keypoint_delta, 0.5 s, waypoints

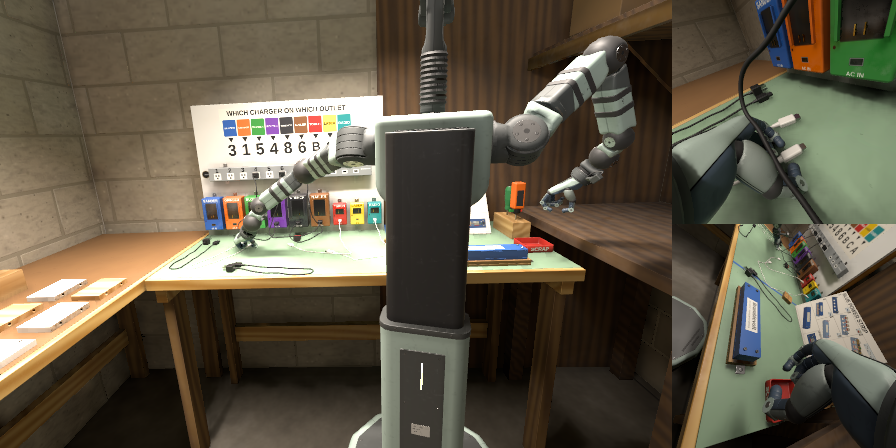R 693 274 1056, 0 100 0, -74 0 68, 14, tips 14 21 90, 14 58 91, 5 37 62, -9 33 55. L -394 448 1379, 16 84 52, 96 0 -29, 17, tips 15 -18 91, 14 -58 91, 6 -36 62, -8 -34 55. Base. Camera 447, -1 25 97, 100 5 0

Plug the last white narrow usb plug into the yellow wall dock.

R499500501504500496497500502t500499500i500499500m500500500r500500500 L500503501496501500505501497t499498500i500499501m500500500r500500501 B500500500
